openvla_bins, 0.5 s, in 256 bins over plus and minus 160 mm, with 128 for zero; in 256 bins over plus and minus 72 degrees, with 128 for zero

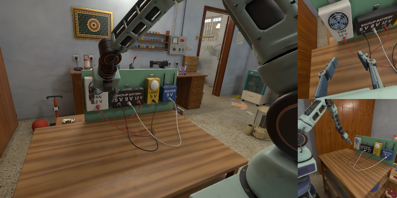R -212 -1 726, -31 53 79, 90 -9 42, 76. Base. Camera 470, 6 -94 -33

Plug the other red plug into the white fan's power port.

done
